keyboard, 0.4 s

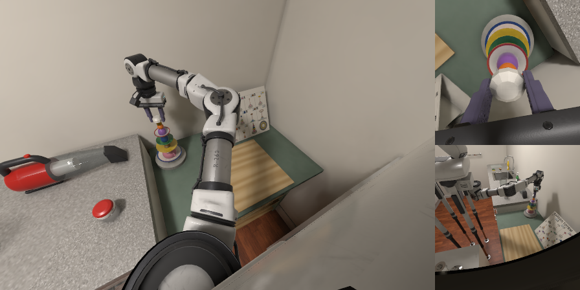R -275 398 544, 0 100 0, -100 0 -3, 42. Base. Head -27 46. Camera 683, 0 72 69, 100 0 0

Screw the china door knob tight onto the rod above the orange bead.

> e48 x10
